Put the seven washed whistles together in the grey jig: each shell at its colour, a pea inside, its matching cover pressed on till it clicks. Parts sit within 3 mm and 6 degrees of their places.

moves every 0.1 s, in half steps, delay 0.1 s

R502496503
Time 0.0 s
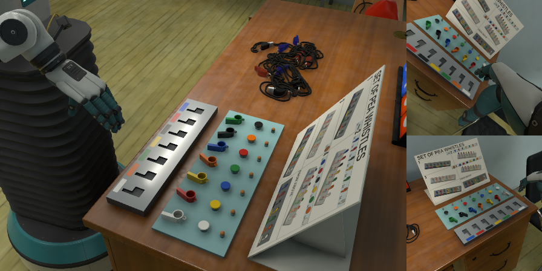C541 R439632413500600500596500471096t515488623i521606624m504606625r487607622l472604602e350603378

hold
Ri501500500r500489501l500498501
Ri502500500m501500500r500458494l502476507
Ri502500500m502500500r502437467l506446496
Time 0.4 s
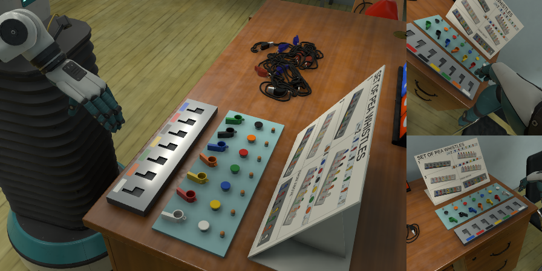C541 R439631413500600500596500471096t515488623i522605624m504606625r487599622l472602603e351603378

Rm502500500r503449447l507439468
R499498503r502477457l505461455
Rl501489465
Rr500500496l500500486
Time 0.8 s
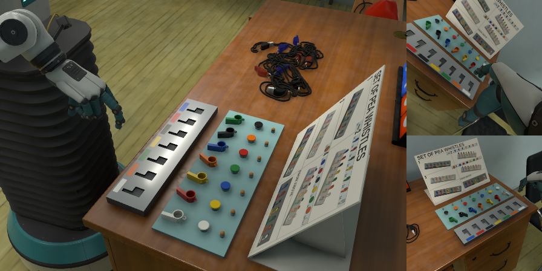C541 R439632413500600500596500471096t515488623i523606624m506606625r490539572l479537570e350603378

Rr500500498l501500496
Rr500500498l501500498 B501500506
Rr500500498l501500498 B503500520
Rr500500498 B506501538
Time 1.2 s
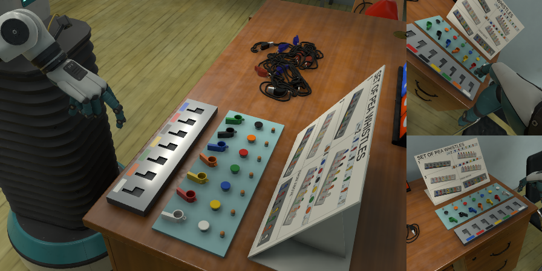C541 R440631414500600500596500472096t515488623i523606624m506606625r490539569l479538562e351602378

Rr500500498l500500499 B509501551
Rl500501499 B510501556
R505498504r500501499 B509501552
Rr500501499l500501499 B507501541
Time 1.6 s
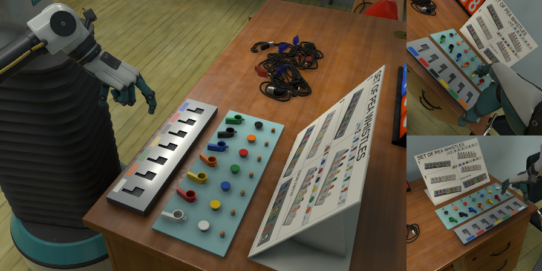C541 R457632425500600500599500487096t515488623i523606624m506606625r490539567l479539560e372602377

B504501524
hold
hold
hold
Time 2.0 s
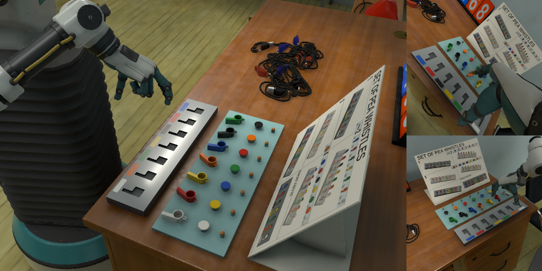C541 R462632431500600500600500493096t515488623i523606624m506606625r490540566l479539559e384602377

hold
hold
hold
hold
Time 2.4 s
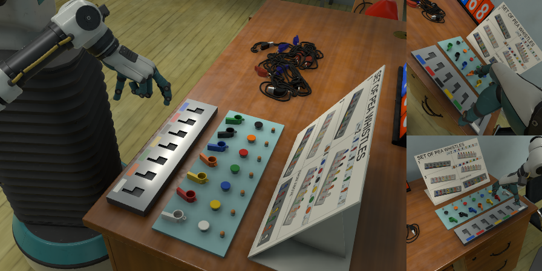C541 R462632431500600500600500493096t515488623i523606624m506606625r490540566l479539559e384602378

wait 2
R500498507503500501500
R500498512505502501500
R498498517511502503500
R499498522515504503500
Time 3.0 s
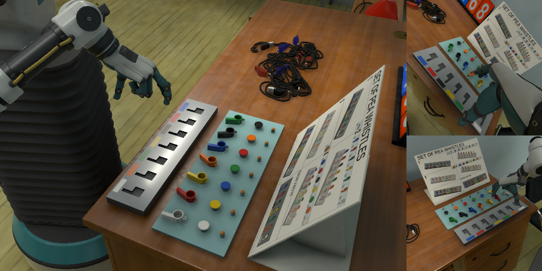C541 R462632432499600503600501493096t515488623i523606624m506606625r490540566l479539559e384603378

R497500527521506504500
R497498534528506504500
R498496540533508509500
R497494543538510510500
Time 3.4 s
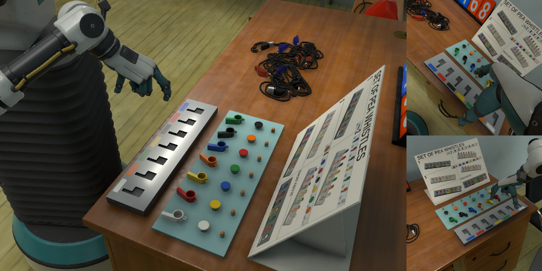C541 R461632438497598519599505489096t515488623i523606624m506606625r490540566l479539559e384604378

R498490548543512510500
R499484549546514512500
R499478554551516516500
R502474555557518518500
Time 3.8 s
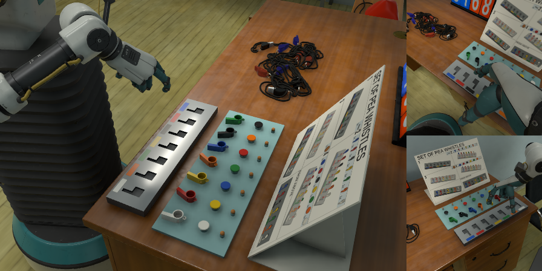C541 R461630448492587549597518484096t515488623i523606624m506606625r490540566l479539559e383607379

R504466551560520520500
R508458546564524523500
R512452541569526527500
R517446534574528531500
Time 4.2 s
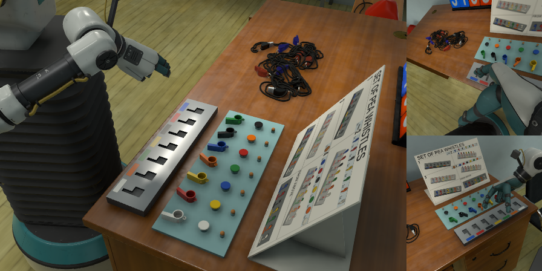C541 R462622459491557582590540482096t515488623i523606624m506606625r490540566l479539559e383612382

R525440523577528536500
R531436510580530539500
R539436496584532541500
R545438478587534546500
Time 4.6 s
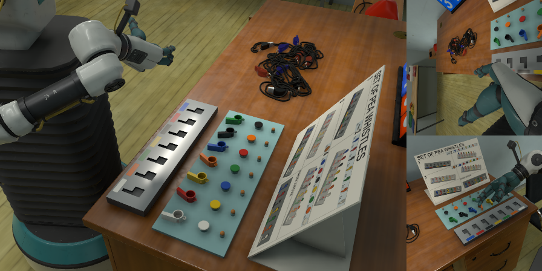C541 R468608463502505600573568495096t515488623i523606624m506606625r490540566l479539559e382618385

R554444462589534550500
R559454442592534555500
R564468423596534558500
R567486405600534560500
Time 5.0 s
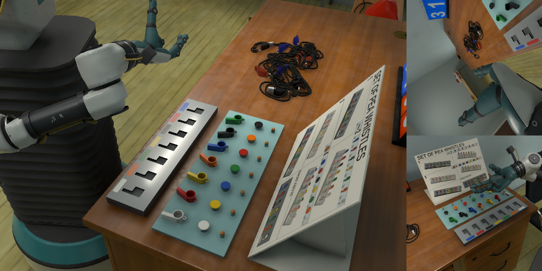C541 R480596453533452581547583530096t515488623i523606624m506606625r490540566l479539559e380624389

R567508392602532561500
R565530381607532560500
R558554374607532560500
R553574368609534559500
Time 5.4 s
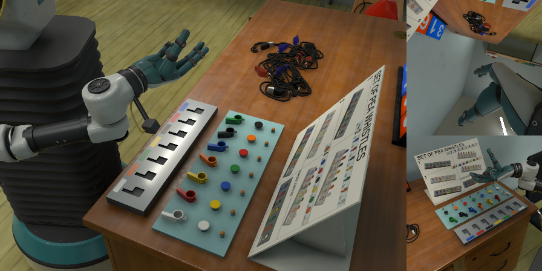C541 R495598427572435525527559576096t515488623i523606624m506606625r490540566l479539559e377630394

R546588364606536554500
R543588366597542548500
R542578365583546540500
R541562372566548533500
